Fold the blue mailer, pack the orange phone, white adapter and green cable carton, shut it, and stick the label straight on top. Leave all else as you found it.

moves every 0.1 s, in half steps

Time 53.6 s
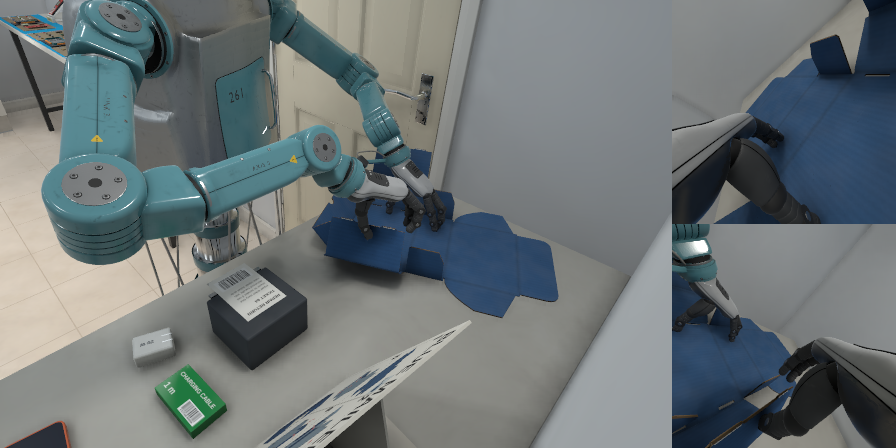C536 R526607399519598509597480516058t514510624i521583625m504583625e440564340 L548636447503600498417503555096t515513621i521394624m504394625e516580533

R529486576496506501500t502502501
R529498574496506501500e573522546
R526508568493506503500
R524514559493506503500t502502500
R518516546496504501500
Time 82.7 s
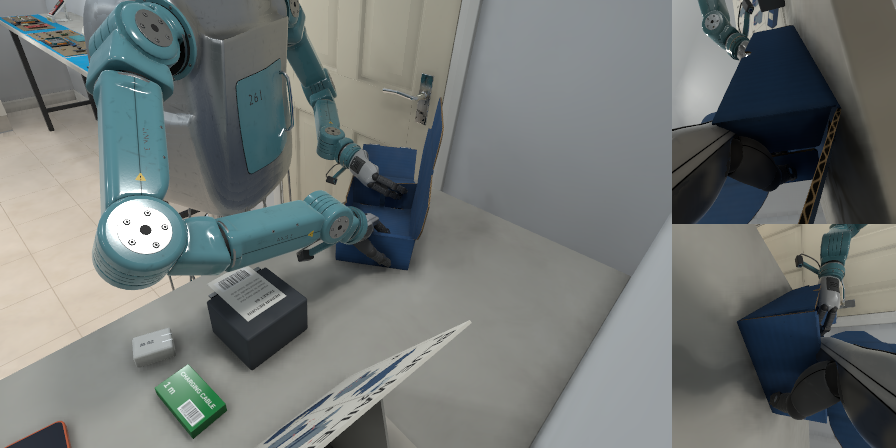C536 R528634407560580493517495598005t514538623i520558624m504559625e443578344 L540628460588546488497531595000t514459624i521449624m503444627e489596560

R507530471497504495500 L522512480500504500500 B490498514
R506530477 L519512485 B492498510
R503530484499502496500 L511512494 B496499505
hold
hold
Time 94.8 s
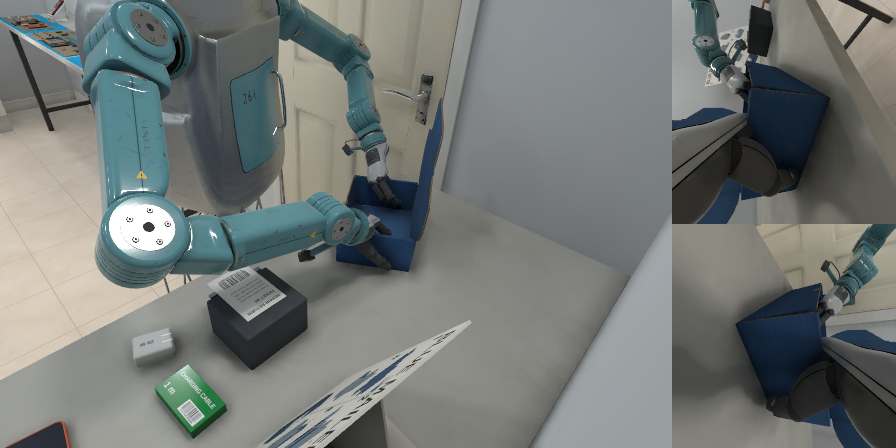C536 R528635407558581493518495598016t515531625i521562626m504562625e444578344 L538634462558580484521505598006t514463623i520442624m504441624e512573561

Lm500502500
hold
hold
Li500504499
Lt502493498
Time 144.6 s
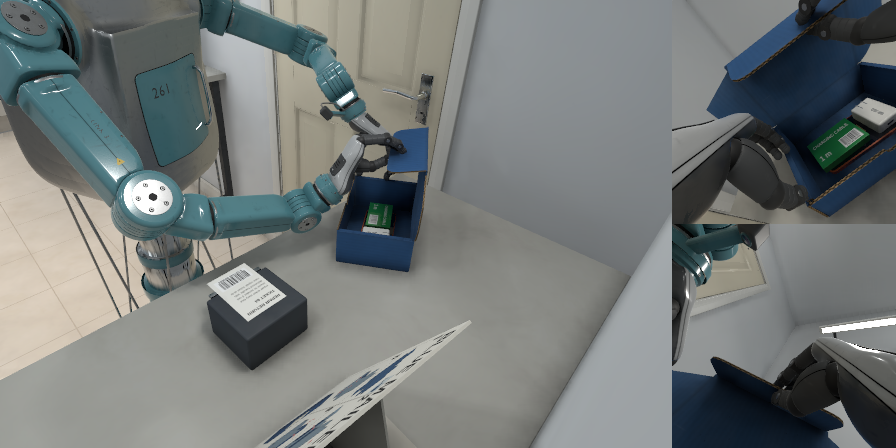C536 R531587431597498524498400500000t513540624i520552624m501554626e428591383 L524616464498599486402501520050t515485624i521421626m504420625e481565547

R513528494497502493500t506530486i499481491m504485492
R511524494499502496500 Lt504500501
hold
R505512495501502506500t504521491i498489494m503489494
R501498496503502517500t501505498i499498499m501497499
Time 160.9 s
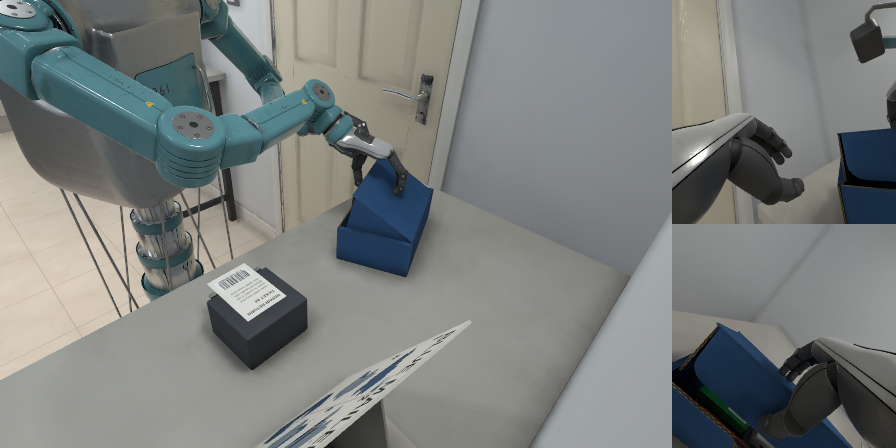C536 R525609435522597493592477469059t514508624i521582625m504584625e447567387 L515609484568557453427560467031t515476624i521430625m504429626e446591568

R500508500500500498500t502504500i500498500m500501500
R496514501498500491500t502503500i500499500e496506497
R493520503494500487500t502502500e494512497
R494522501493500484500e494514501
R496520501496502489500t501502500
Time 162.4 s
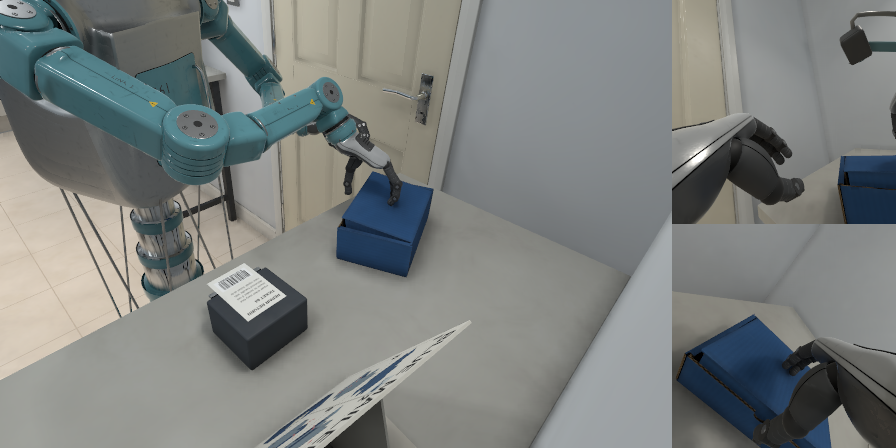C536 R520615437502600499593497464083t515499624i521597625m504597625e448568391 L515609484568557453427560467031t515476624i521430625m504429626e446591568

R498520500m500502501
R498520500
R500518500502500502500
R500516500t500500501m500500501
hold
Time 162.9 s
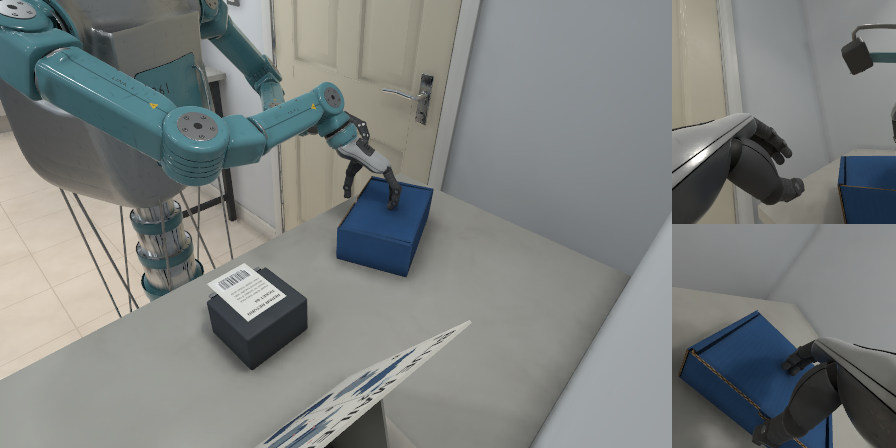C536 R520617437502600499593498464083t515498624i521595625m504597625e447569391 L515608484568557453427560467031t515476624i521430625m504429626e446591568

R498510500
R494490501m500500501
R489466502e506482489
R489444504m500498500e510472488
R489442504m500498500
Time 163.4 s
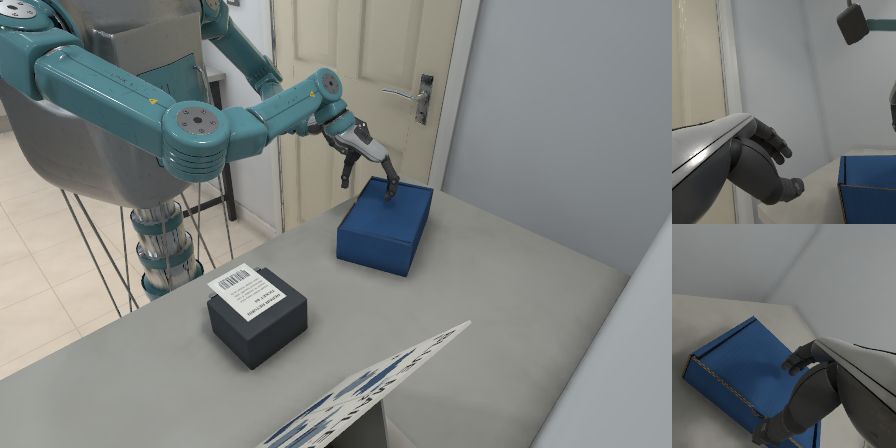C536 R518609438500600500593500464082t515498625i521595625m504596626e448566390 L515609484568557453427560467031t515476624i521430625m504429626e446591568

R493464503
hold
L500500500
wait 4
R500498498
hold
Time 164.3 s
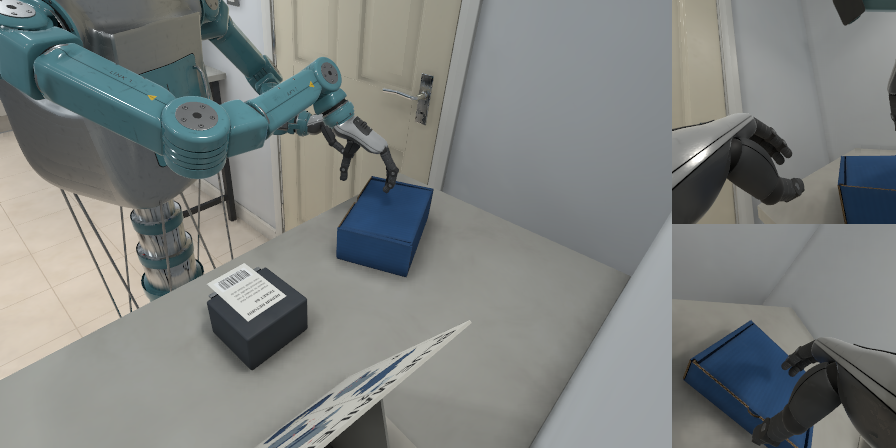C536 R518606438500600500593500464082t515498625i521595625m504595626e449564389 L515609484568557453427560467031t515476624i521430625m504429626e446591568

hold
hold
B501503496
B501513484
B500527467
B501540451
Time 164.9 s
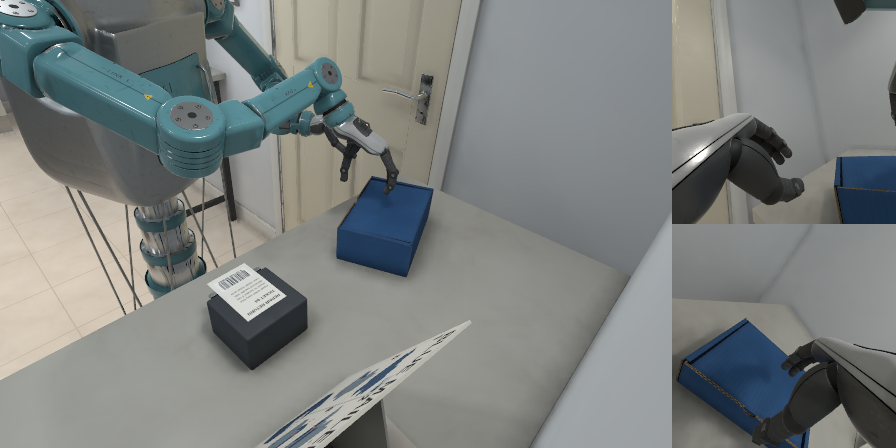C536 R518606436500600500592500461082t515498625i521595625m504595626e446564391 L516609482566557451426560470031t515476624i521430625m504429626e453591570

R501500506 B502548441
B502552436
B502552435
B502548440
B501540451
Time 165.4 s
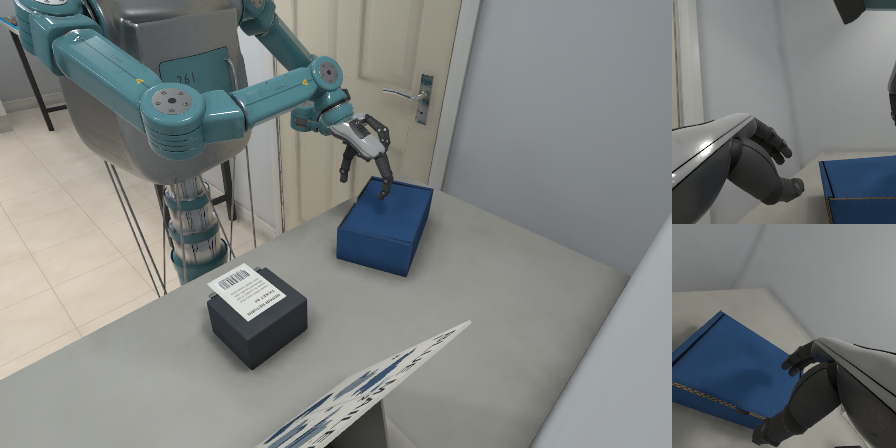C536 R516606433500600500579500439082t515498625i521595625m504595626e436564405 L526609477552557436421560489031t515476624i521430625m504429626e484591577

B501528465
B501514482
hold
hold
hold
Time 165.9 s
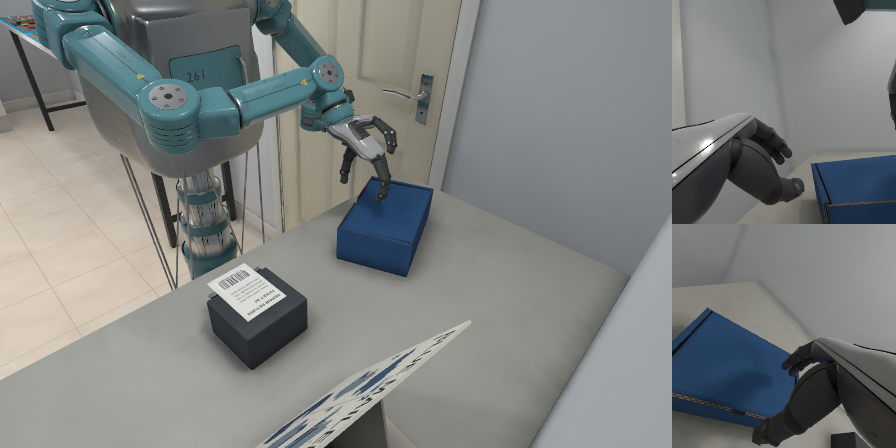C536 R515606431500600500575500434082t515498625i521595625m504595626e434564409 L529609475547557433420560494031t515476624i521430625m504429626e493591578

hold
hold
hold
R494500497498500498500t501499500i500498501
R465506479490500490500t501504500i500492501m500495500
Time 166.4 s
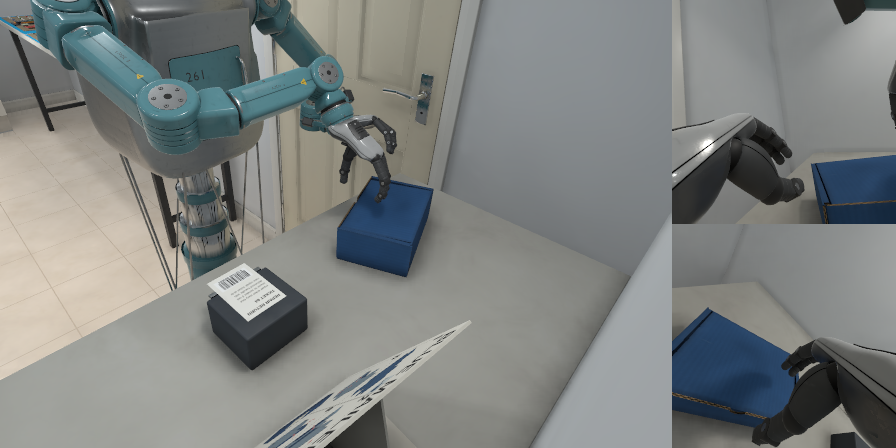C536 R515606431500600500575500434082t515498625i521595625m504595626e434564408 L529609475547557433420560494031t515476624i521430625m504429626e493591578

R434514459481502480500t500510499i500487500m500489499
R416520450476502473500t500510500m500489500
R414518450475500471500t500510500i500491500m500488500
R415518452474500473500t500511500i500489500m500488500e412518447
R415520452474502475500t500510500i500489500m500488500e413512455
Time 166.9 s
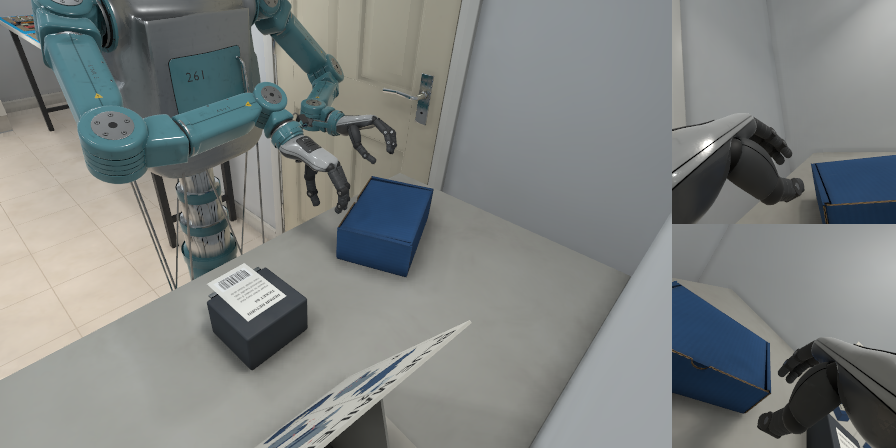C536 R496610418523595479571469437051t515512625i521578626m504579626e413571394 L529609475547557433420560494031t515476624i521430625m504429626e493591578

R416520450476502473500t500510500i500494500m500495500e409514463
R416520450476502473500t500508500i500496500m500495500e406514470
R416520450474502473500t500506499i500494499m500497499e407510477
R416520450474502473500t500500499i500499500m500498500e410506483
R416522448474502473500t500503499i500498499m500499499e413504488
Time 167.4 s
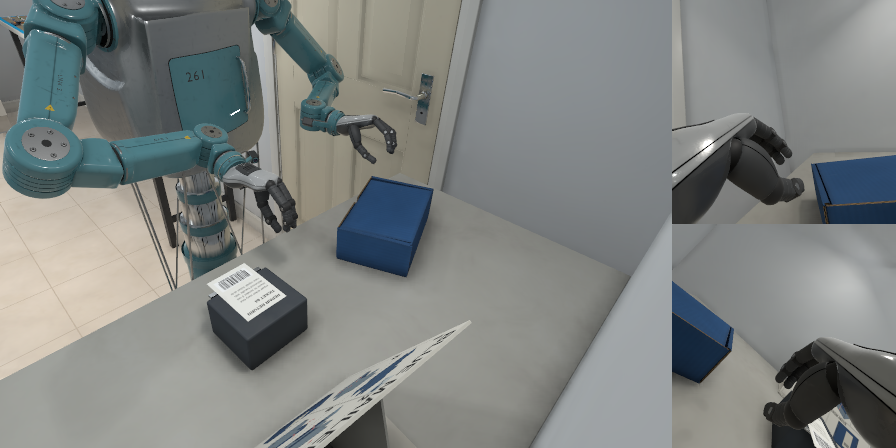C536 R475614404544580459559440446031t515523624i521568625m504570625e389573386 L529609475547557433420560494031t515476624i521430625m504429626e493591578

R418522448474502473500t500501500i500502500m500499500e416502493
R418522448474502473500e423500498
R418522448474502473500m500500501e433498502
R418522448474502473500e442500504
R423520453476500475500e454502506
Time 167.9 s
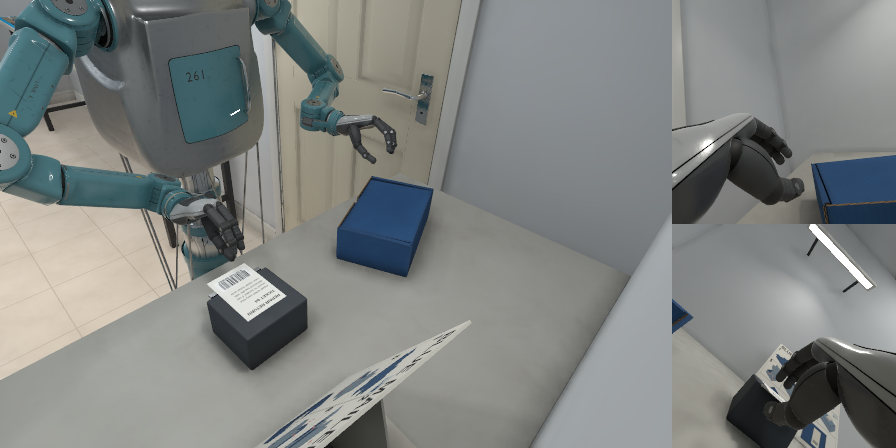C536 R454619390561556443540417462031t515524624i521570625m504570626e369573386 L529609475547557433420560494031t515476624i521430625m504429626e493591578

R451512471484500485500
hold
hold
hold
hold
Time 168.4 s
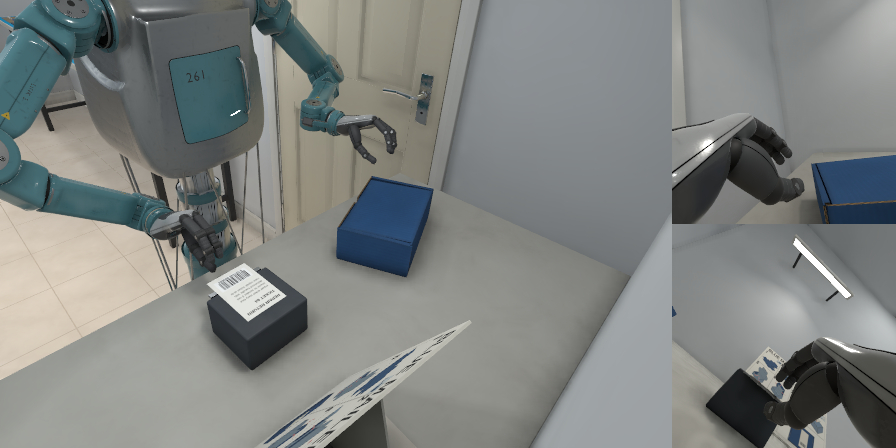C536 R447620386564547440535412468031t515524624i521570625m504570626e366573386 L529609475547557433420560494031t515476624i521430625m504429626e493591578

R521504475m500499499
R539508454t500504500i500498500m500497499
R543506453t500500501i500501500m500499500
R533502465500502500500t500504500i500498500m500499500
R517500483t499500500i500499500
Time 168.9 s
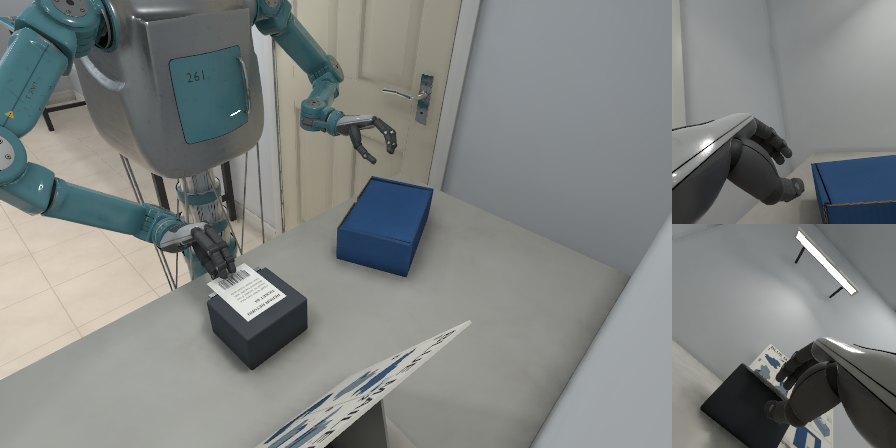C536 R455621378564547439534412467028t515526624i521569625m504568625e369573386 L529609475547557433420560494031t515476624i521430625m504429626e493591578

R507498495
Rt500499500
R500500500t500502500i500498500m500498500
Rt500504500i500496500m500496500
Rt500504500m500496500
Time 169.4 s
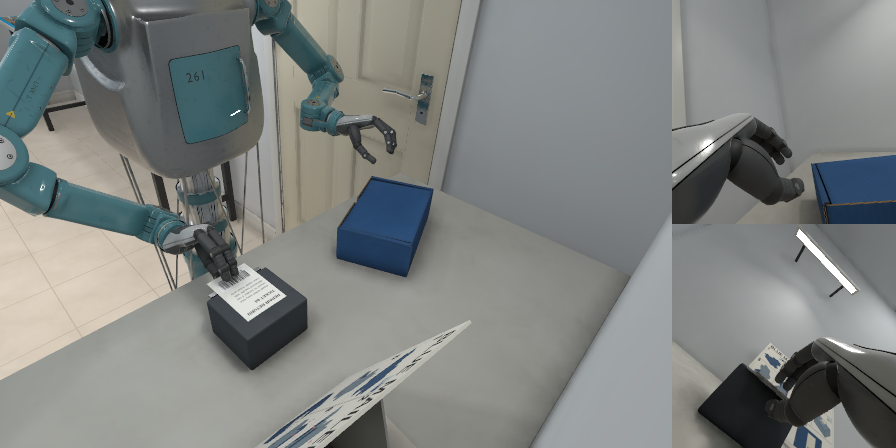C536 R456621377564547439534412467025t515527624i521567625m504567625e370573385 L529609475547557433420560494031t515476624i521430625m504429626e493591578

Rt500504500i500496500m500496500
Rt500504500i500496500m500496500
Rt500504500i500496500m500496500
Rt500504500i500496500m500495500
Rt500504500i500496500m500495500
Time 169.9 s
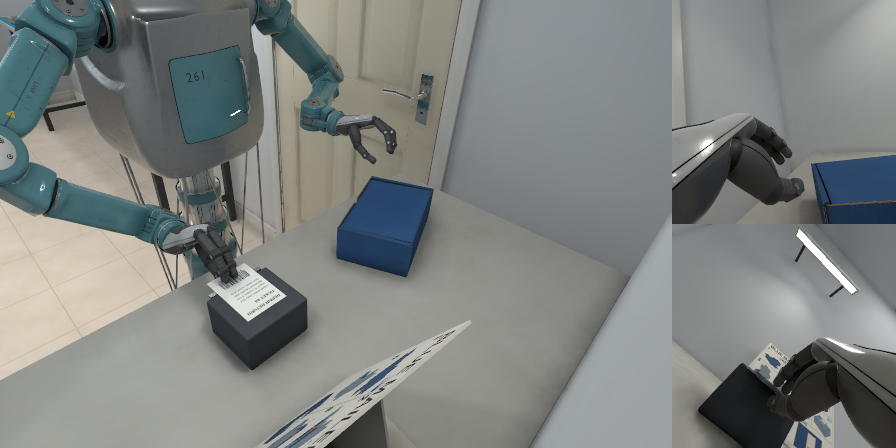C536 R456621377564547439534412467012t515533624i521561625m504560625e370573386 L529609475547557433420560494031t515476624i521430625m504429626e493591578

Rt500504500i500496500m500495500
Rt500504500i500496500m500498500
Rt500504500i500495500m500501500
Rt500504500i500500499
Rt500504500i500501500
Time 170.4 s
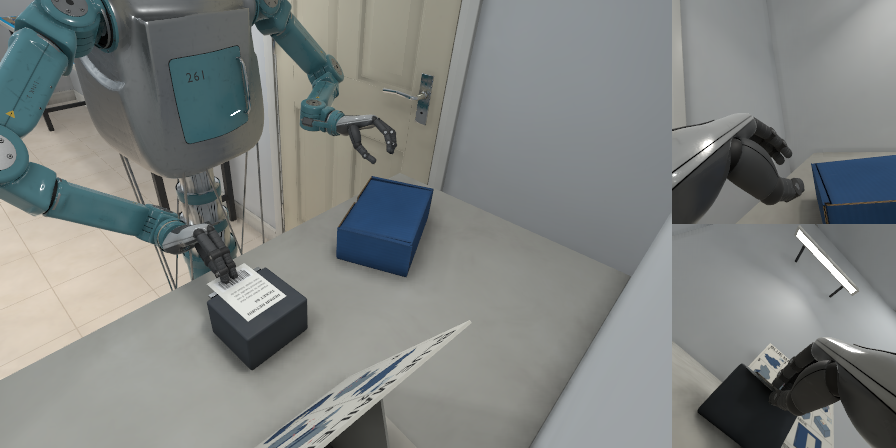C536 R456621377564547439534412467003t515539624i521556626m504558626e370573385 L529609475547557433420560494031t515476624i521430625m504429626e493591578

Rt500502499i500496499m500498499
Rt500505498i499493499m500496499
Rt501506498i499492498
Rt501507497
hold
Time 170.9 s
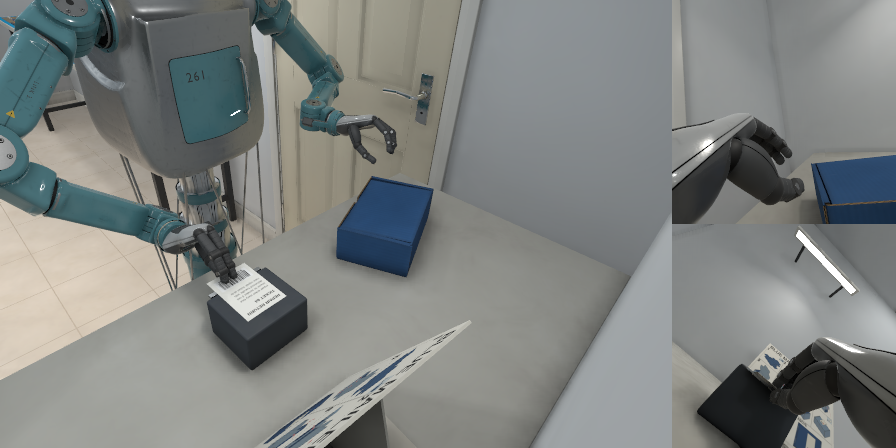C536 R456621377564547439534412467000t515541624i521556626m504556625e370573385 L529609475547557433420560494031t515476624i521430625m504429626e493591578

hold
hold
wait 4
R498500502
R495496505
R492492509
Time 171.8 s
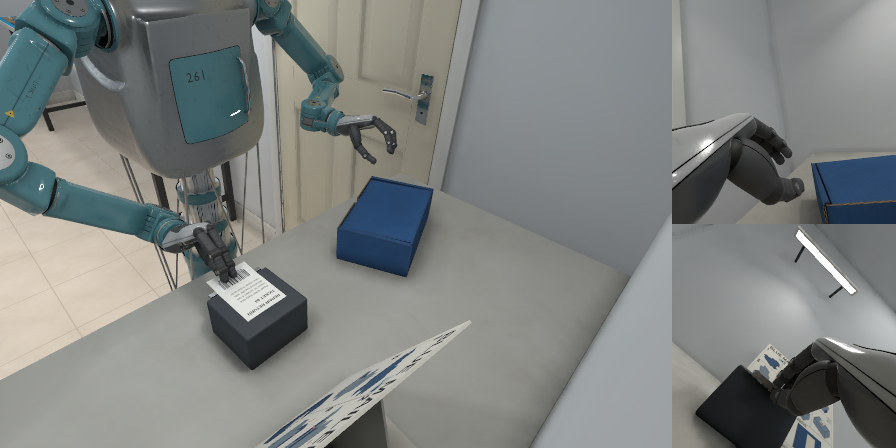C536 R456620377564547439534412467000t516542623i521555626m504556625e370573385 L529609475547557433420560494031t515476624i521430625m504429626e493591578

R488488512t500505499i500493498
R483484517
R481480517e489486496
R481480517
R480474519
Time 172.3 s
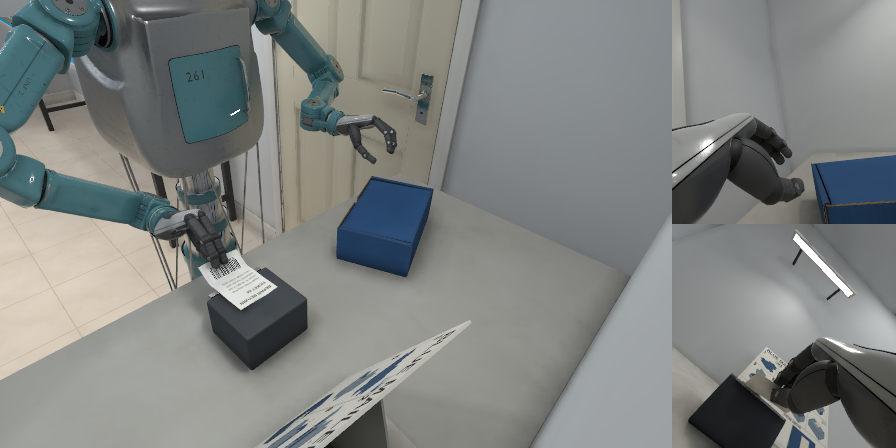C536 R452616381564547439534412467000t515542624i521553625m504556625e367570385 L529609475547557433420560494031t515476624i521430625m504429626e493591578

R478462522t500505498m500497499
R478446522
R478432520
R490426519498498498500
R535448521500494498500e516488491
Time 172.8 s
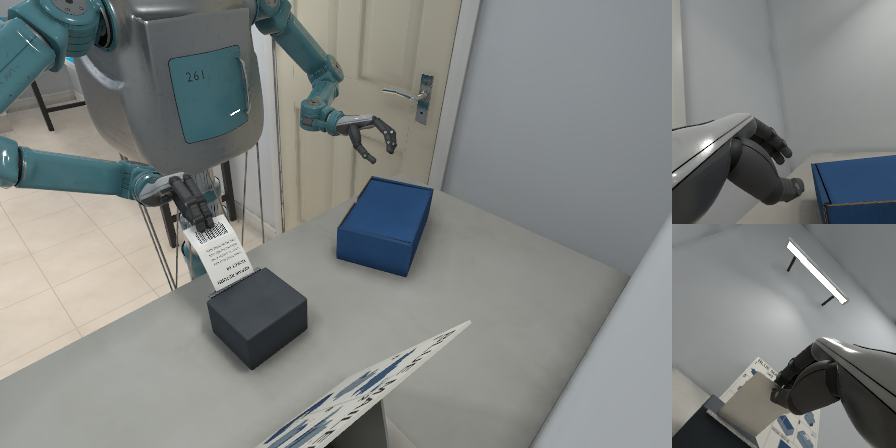C536 R447600387564547439534412468000t515542624i521553625m504555625e359564383 L529609475547557433420560494031t515476624i521430625m504429626e493591578

R583476523500490498500e561512491
R611492525500488498500
R613494525502488498500
R611496528502486500500
R610494530502486498500e586516510
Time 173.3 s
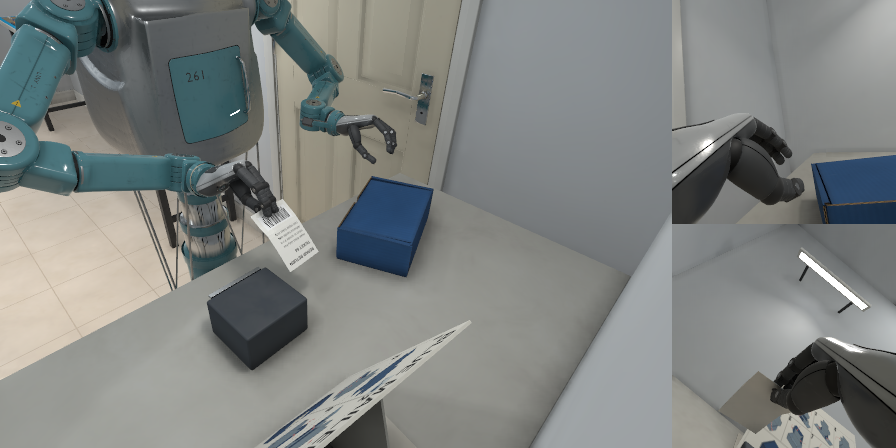C536 R476598394571547447537412470000t515542624i521553625m504555625e378569383 L529609475548557433420560494031t515476624i521430625m504429626e493591578

R610496534502488498500e589512514
R606496542502488498500e588512520
R600496551502486500500e583514525
R597498560502486500500e582516531
R591498572502486498500e580516539
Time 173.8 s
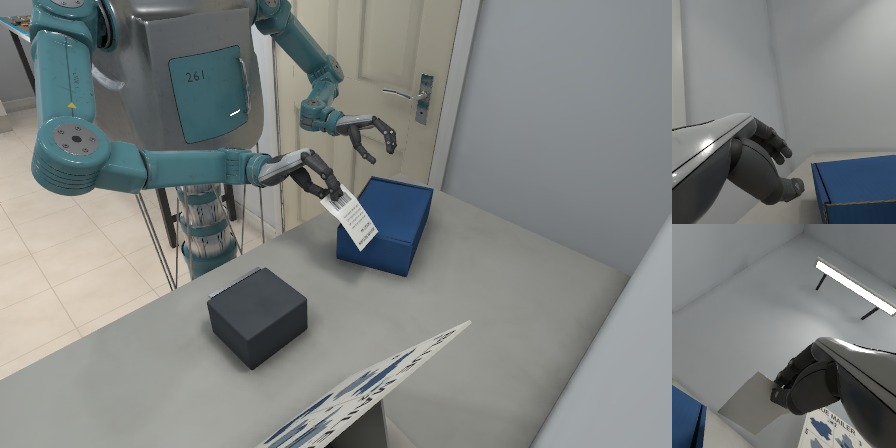C536 R503597407577547456539412473000t515542624i521553625m504555625e401573389 L529609475547557433420560494031t515476624i521430625m504429626e493591578

R583500578502488498500e577514545
R578500584502488500500e574512550
R572500582502488500500e568510551
R561500568502488498500e553508544
R544500549502492498500e539504534
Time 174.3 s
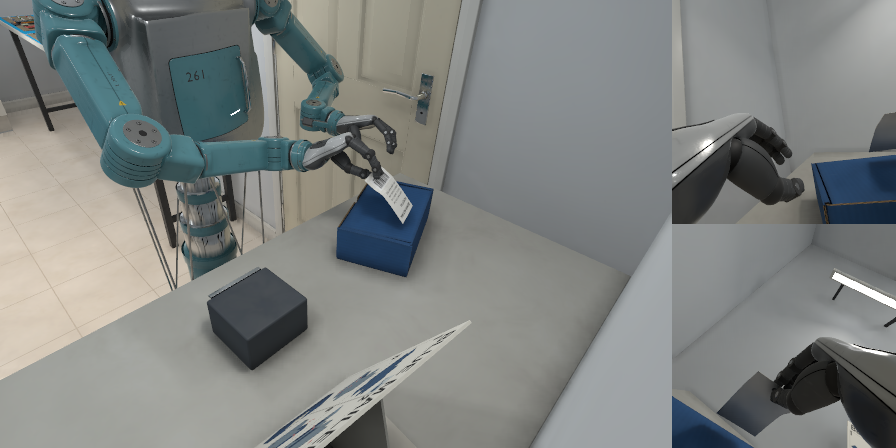C536 R521597427581547465540412476000t515542624i521553625m504555625e419576402 L529609475547557433420560494031t515476624i521430625m504429626e493591578

R522500526
R506500509500498500500
hold
hold
R500500500
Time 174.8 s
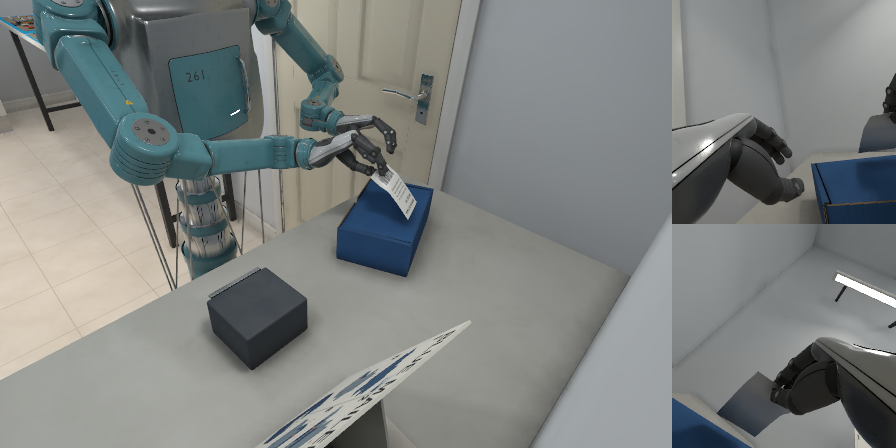C536 R523597430582547466541412476000t515542624i521553625m504555625e422576404 L529609475547557433420560494031t515476624i521430625m504429626e493591578

R500512500502500498500
R500534498509502498500
R498540498509502498500
R496528501506500501500
R493518505503500505500
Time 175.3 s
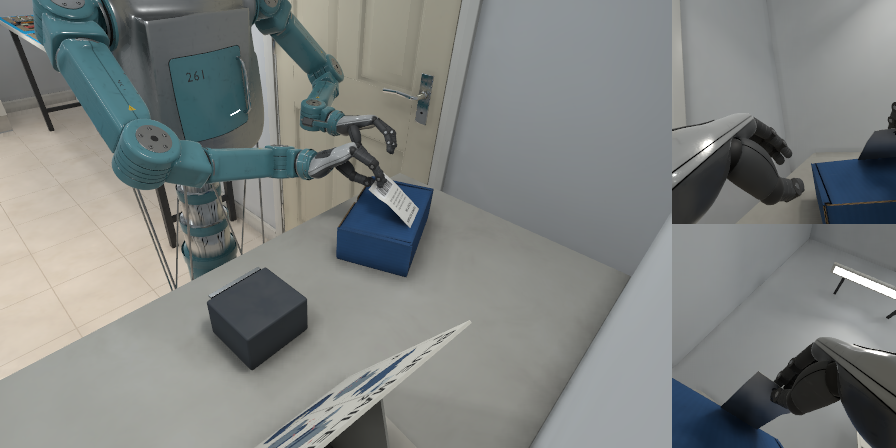C536 R523603430582548468540413471000t515542624i521553625m504555625e421580406 L529609475547557433420560494031t515476624i521430625m504429626e493591578

R489516506503500507500
R487518506503500507500
R487520504503500507500
R489522504502500509500
R489524504504500509500e498500500
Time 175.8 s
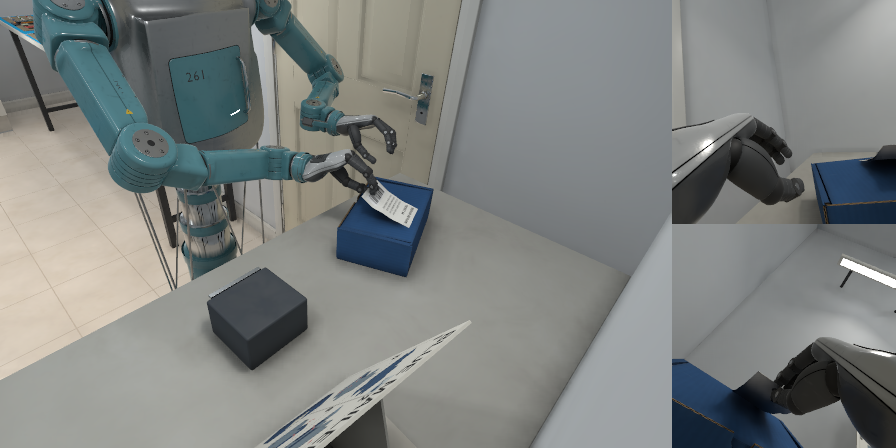C536 R520608431579554469545416469000t515542624i521553625m504555625e419582406 L529609475547557433420560494031t515476624i521430625m504429626e493591578

R491524502504500509500
R493520503503500507500
R496518501501500506500
R498510502
R498506500
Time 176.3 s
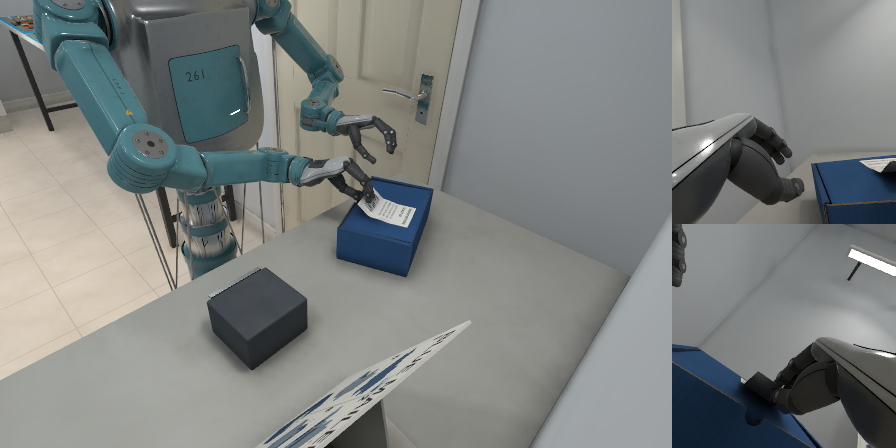C536 R518613432575559470550420468000t515542624i521553625m504555625e418582406 L529609475547557433420560494031t515476624i521430625m504429626e493591578

hold
R500500500
hold
hold
hold
hold
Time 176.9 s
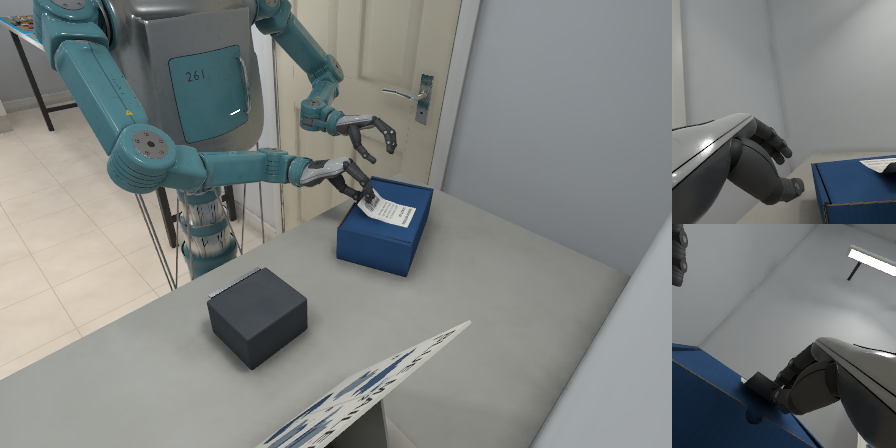C536 R518613432575559470550420468000t515542624i521553625m504555625e418582406 L529609475547557433420560494031t515476624i521430625m504429626e493591578

R498500500
hold
hold
hold
R500498498t500503499i500497499m500499499 L500492500497500495500t500506500i500494500m500495500
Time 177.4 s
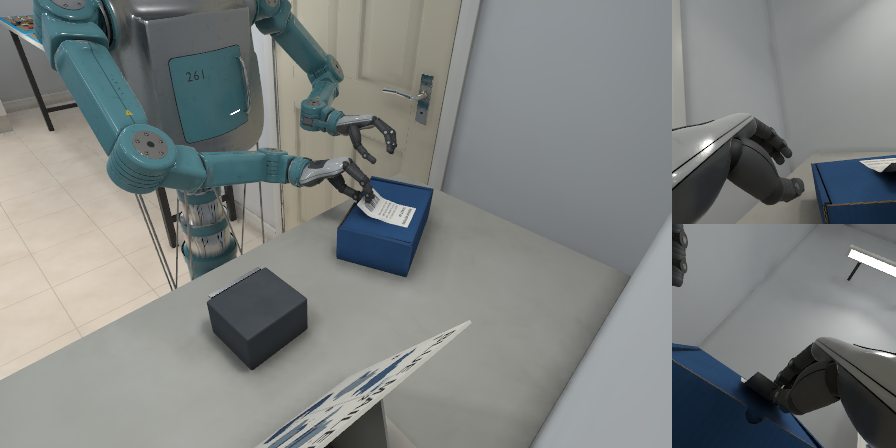C536 R518613432576559470550420468000t515542624i521553625m504555625e418582406 L529608475548557433420560494032t515477624i521430625m504429626e493591578

R502496498t499500500i500499500m500499500 L498482502493500493500t500511500i500488500m500489500
R505494497t500499500i500501500m500501500 L498480502493500493500t500516500i500484500m500484500
R505494497t500498500i500502500m500502500 L498480500494500491500t500518500i500483500m500483500
R505494497t500498500i500503500m500503500 L500480500494500491500t500516500i500485500m500485500
R505494497502500502500t500497500i500504500m500504500 L500480500492500490500
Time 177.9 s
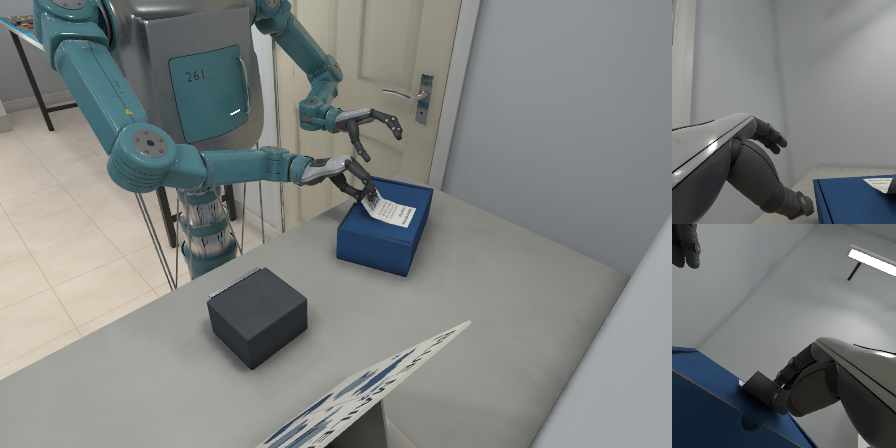C536 R519612431575559471550420468002t516539624i521555626m504557625e418582406 L529603475552549430425566490078t515499625i521406626m504407626e493591578

R507494495506500513500t499489500i500510500m500508500 L500478502492500490500
R509494494508498524500t499481500i500514500m500513500 L498480502494500491500
R511494494509496528500t499475499i500517500m500515500 L498480500494500491500
R513494494511496530500t499471498i500518500m500516500e515464482 L500480500492500490500
R515494495511496530500t499473497i500515500m500515500e519460485 L500478500491500492500
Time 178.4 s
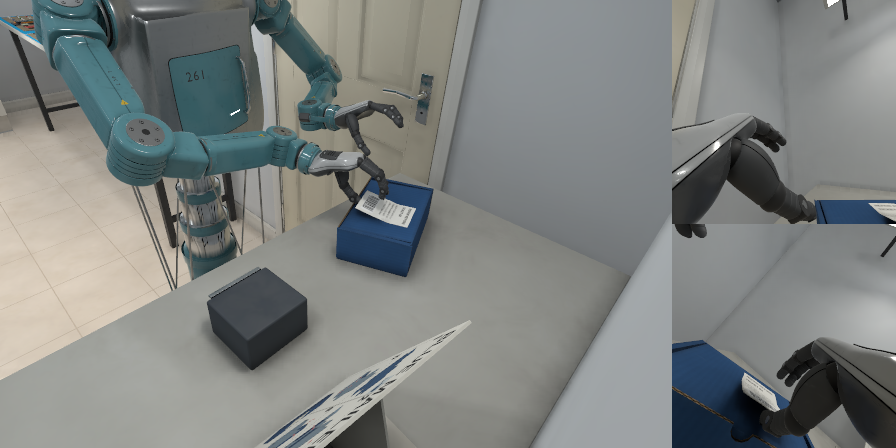C536 R521611429561576477567435463053t515509623i521578626m504577625e420576403 L528597475555539427431571486083t515502624i521404626m504404626e492591579

R515494497511496530500t500480497 L500478502493500493500
R515496497511496530500t501488498 L500480500494500491500
R513500496510496532500t501493500 L500480500492500490500
R515500495511496530500t500501501 L500480500492500490500
R515500495511496530500t500505501 L498480502494500491500
